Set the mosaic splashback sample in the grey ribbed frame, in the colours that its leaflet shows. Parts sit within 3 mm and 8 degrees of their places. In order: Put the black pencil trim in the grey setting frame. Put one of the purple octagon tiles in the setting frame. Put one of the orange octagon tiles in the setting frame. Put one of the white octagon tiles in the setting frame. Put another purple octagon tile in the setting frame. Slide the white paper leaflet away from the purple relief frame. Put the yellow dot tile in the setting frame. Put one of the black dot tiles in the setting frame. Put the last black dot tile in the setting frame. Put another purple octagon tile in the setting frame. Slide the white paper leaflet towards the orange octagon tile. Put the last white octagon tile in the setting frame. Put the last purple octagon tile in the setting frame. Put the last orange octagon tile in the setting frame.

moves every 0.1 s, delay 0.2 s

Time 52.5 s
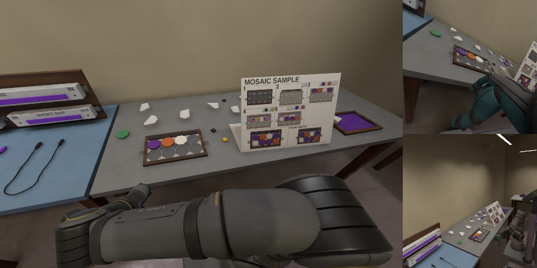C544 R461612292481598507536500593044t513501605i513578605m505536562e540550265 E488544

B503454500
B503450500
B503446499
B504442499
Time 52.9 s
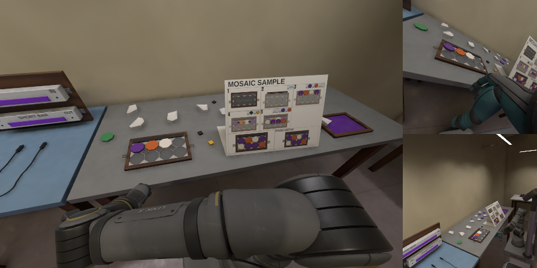C544 R459609296481598508538500593044t513501605i513578605m505536562e537547267 E488544

B504438500
B504435500
B505432500
B505430500
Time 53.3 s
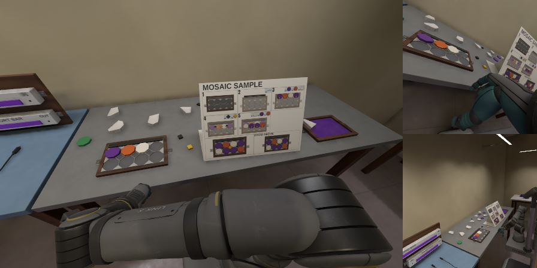C544 R463610294481598507536500593044t513501605i513578605m505536562e542548267 E488544

B505428500
B505426500
B505425500
B505424499
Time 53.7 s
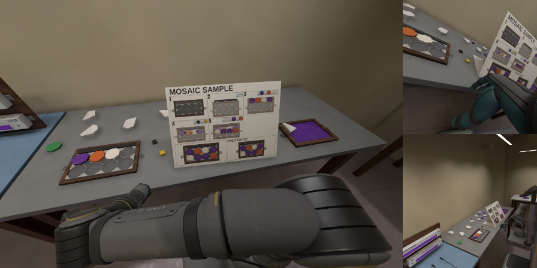C543 R463609295481598507536500593044t513501605i513578605m505536562e542547268 E488544

B505424499
B505424500
B505424500
B505425500
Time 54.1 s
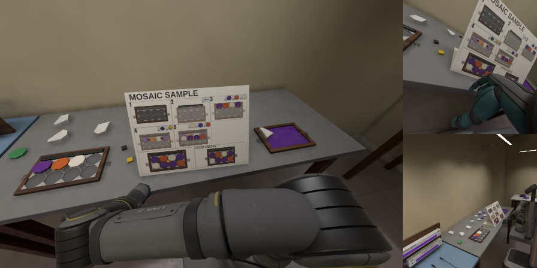C543 R465609295481598507537500593044t513501605i513578605m505536562e544547267 E488544

B504427500
B504429500
B504431500
B505434500
